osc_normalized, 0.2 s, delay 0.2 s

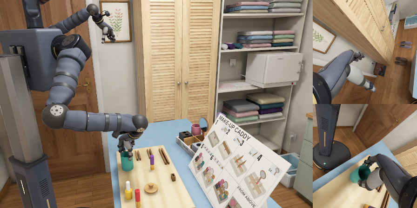R 97 -438 84, 0 0 -100, 40 92 0, 48, tips 15 17 124, 24 80 125, 6 81 125, -10 40 62, -21 39 56. L 590 41 577, 0 0 -100, -100 0 0, 96, tips 15 12 123, 21 -106 124, 4 -106 125, -13 -107 122, -28 -104 102. Base. Camera -603 -1008 632, 82 47 -32, 49 -87 -3

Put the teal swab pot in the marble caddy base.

[0.001, 0.000, 0.068, 0.000, 0.000, 0.000, 0.26, -0.009, -0.081, 0.017, 0.004, 0.039, 0.004, -0.001, 0.042, 0.006, 0.000, 0.003, -0.008, -0.004, -0.001, -0.010, 0.000, 0.000, 0.000, 0.000, 0.000, 0.000, -1.00, 0.000, 0.000, 0.000, 0.000, 0.000, 0.000, 0.000, 0.000, 0.000, 0.000, 0.000, 0.000, 0.000, 0.000, 0.000, 0.000, 0.000, 0.000]
